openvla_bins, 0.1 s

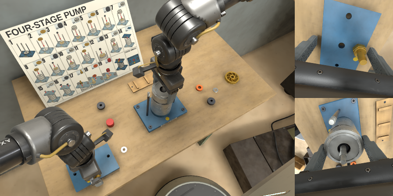R 52 -25 700, -3 49 87, -50 -76 41, 76. L -178 218 687, -3 49 87, 50 76 -41, 110. Camera 739, 3 -49 -87

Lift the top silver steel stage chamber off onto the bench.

128 123 119 128 128 128 148 130 118 115 128 128 128 255
